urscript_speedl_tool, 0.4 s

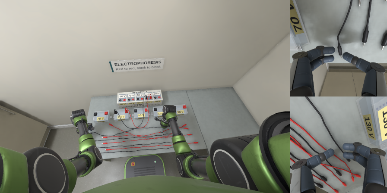R 159 933 306, 5 99 12, 34 -13 93, 18, tips 0 -18 130, 12 17 130, -12 17 130. L -467 933 251, 0 100 6, -6 6 -100, 18, tips 0 18 129, 12 -17 130, -12 -17 131. Base. Camera 1790, 0 84 55, 100 0 0

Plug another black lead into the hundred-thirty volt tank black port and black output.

speedl(in_tool([-0.022, 0.008, 0.002, -0.04, 0.04, -0.17]), a=5) # right
rq_move(217) # right
set_thumb([0.000, 0.000, 0.000]) # right
set_index([0.000, 0.000, 0.000]) # right
set_middle([0.000, 0.000, 0.000]) # right
speedl(in_tool([0.000, 0.000, 0.000, 0.00, 0.00, 0.00]), a=5) # left
rq_move(219) # left
set_thumb([0.000, 0.000, 0.000]) # left
set_index([0.000, 0.000, 0.000]) # left
set_middle([0.000, 0.000, 0.000]) # left
set_base([0.000, 0.000, 0.000])
